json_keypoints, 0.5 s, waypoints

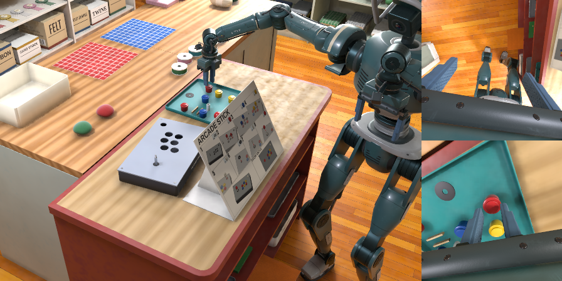R 245 -722 57, -1 0 -100, -99 -15 0, 30. L 389 149 361, 0 0 -100, 0 -100 0, 110. Base. Camera 1454 654 1114, -53 -59 -60, -76 65 2
{"right": {"points": [246.0, -722.2, 177.0, 269.9, -718.4, 56.9, 220.9, -725.7, 57.2]}, "left": {"points": [389.1, 149.3, 480.9, 389.3, 84.3, 360.9, 389.1, 214.3, 360.8]}, "base": [0.0, 0.0, 0.000]}

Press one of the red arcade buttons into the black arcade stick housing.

{"right": {"points": [245.2, -722.7, 160.2, 269.9, -719.0, 40.3, 220.9, -726.3, 40.2]}, "left": {"points": [389.2, 149.2, 480.8, 389.4, 84.2, 360.8, 389.2, 214.2, 360.8]}, "base": [0.2, 0.1, 0.000]}
